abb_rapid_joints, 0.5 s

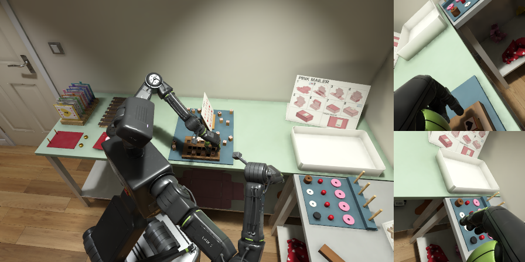R joints 32 84 9 125 87 -97 34, 360 -375 290, 0 0 -100, 100 0 0, 96, tips 15 -12 123, 21 106 124, 4 106 125, -13 107 122, -28 104 102. L joints 108 28 -124 116 53 -35 66, 444 11 73, 2 -3 -100, -71 70 -4, 13, tips 15 -26 124, 15 -68 125, 7 -42 70, -10 -41 63, -22 -40 56. Torso joints 347. Base. Camera -138 -607 1107, 42 55 -72, 78 -62 -2
T_ROB_R: MoveAbsJ [31.7,83.5,9.4,125.0,87.0,-97.0,34.0], vmax, fine, tool0;
T_ROB_R: g_MoveTo 96.0;
T_ROB_R: Set_thumb [14.9,-12.0,123.1];
T_ROB_R: Set_index [21.1,105.6,124.2];
T_ROB_R: Set_middle [3.9,106.3,125.3];
T_ROB_R: Set_ring [-12.6,106.7,121.6];
T_ROB_R: Set_little [-28.2,104.3,102.2];
T_ROB_L: MoveAbsJ [108.2,28.0,-123.6,115.8,53.4,-35.4,66.4], vmax, fine, tool0;
T_ROB_L: g_MoveTo 13.4;
T_ROB_L: Set_thumb [14.5,-26.5,124.3];
T_ROB_L: Set_index [15.3,-67.5,125.3];
T_ROB_L: Set_middle [6.6,-42.3,70.4];
T_ROB_L: Set_ring [-10.1,-40.6,62.7];
T_ROB_L: Set_little [-21.7,-40.1,55.9];
Set_torso [347.1];
Set_base [0.0,0.0,0.0];

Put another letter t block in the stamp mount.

T_ROB_L: MoveAbsJ [108.8,21.7,-123.3,96.6,66.6,-40.4,68.7], vmax, fine, tool0;
T_ROB_L: g_MoveTo 13.8;
T_ROB_L: Set_thumb [14.7,-26.2,124.4];
T_ROB_L: Set_index [15.3,-67.1,125.2];
T_ROB_L: Set_middle [6.6,-43.2,73.3];
T_ROB_L: Set_ring [-10.1,-40.6,64.7];
T_ROB_L: Set_little [-21.9,-39.9,59.1];
Set_base [0.1,0.0,0.0];
